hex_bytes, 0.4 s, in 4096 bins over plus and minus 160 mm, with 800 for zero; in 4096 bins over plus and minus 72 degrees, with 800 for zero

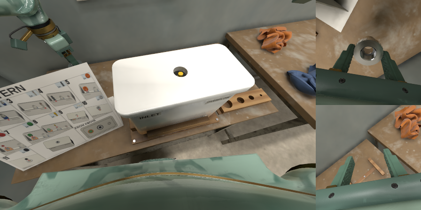R 410 132 469, 25 57 79, 96 -1 -29, 60. L -355 314 366, 0 100 1, -76 -1 65, 55. Base. Camera 504, 0 88 47, 100 0 0

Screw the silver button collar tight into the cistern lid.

80080080080080080075070957F4117FB803671982800800800
